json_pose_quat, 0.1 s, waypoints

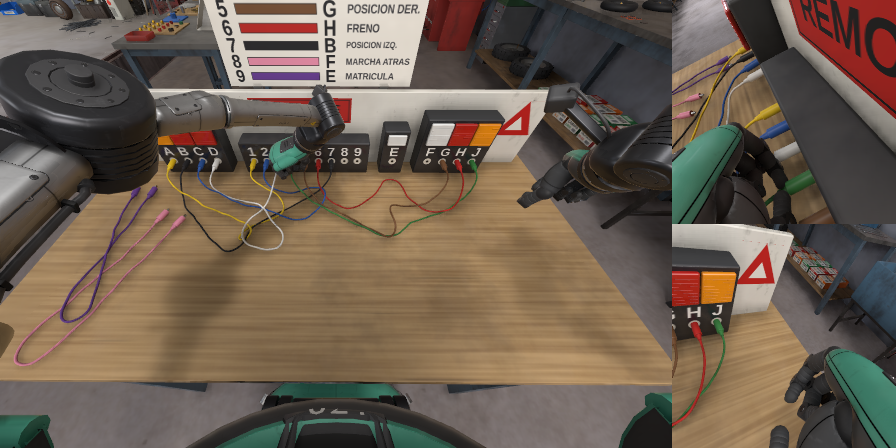R 434 -349 138, 20 16 -97, 64 -77 0, 13, tips 17 27 106, 17 67 108, 6 43 74, -10 40 66, -21 39 60. L 629 118 32, 25 -2 -97, -1 -100 2, 0, tips 16 -38 105, 18 -55 110, 7 -45 63, -10 -43 56, -22 -41 51. Base. Head 0 46. Camera 126 0 451, 61 0 -79, 0 -100 0
{"right": {"position": [0.434, -0.349, 0.138], "rotation": [0.043, -0.932, -0.339, -0.123], "gripper": 0.013, "thumb": [0.017, 0.027, 0.106], "index": [0.017, 0.067, 0.108], "middle": [0.006, 0.043, 0.074], "ring": [-0.010, 0.040, 0.066], "little": [-0.021, 0.039, 0.060]}, "left": {"position": [0.629, 0.118, 0.032], "rotation": [0.010, 0.992, -0.006, 0.127], "gripper": 0.000, "thumb": [0.016, -0.038, 0.105], "index": [0.018, -0.055, 0.110], "middle": [0.007, -0.045, 0.063], "ring": [-0.010, -0.043, 0.056], "little": [-0.022, -0.041, 0.051]}, "base": [0.000, 0.000, 0.000], "head": [0.000, 0.799]}

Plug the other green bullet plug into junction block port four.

{"right": {"position": [0.436, -0.349, 0.137], "rotation": [0.042, -0.935, -0.332, -0.121], "index": [0.017, 0.066, 0.108], "middle": [0.006, 0.044, 0.073], "ring": [-0.010, 0.041, 0.065], "little": [-0.021, 0.039, 0.059]}, "left": {"position": [0.628, 0.118, 0.032], "rotation": [0.012, 0.992, -0.007, 0.123], "thumb": [0.016, -0.041, 0.104], "index": [0.019, -0.052, 0.108], "little": [-0.021, -0.041, 0.051]}, "base": [0.000, 0.000, 0.001], "head": [0.006, 0.792]}
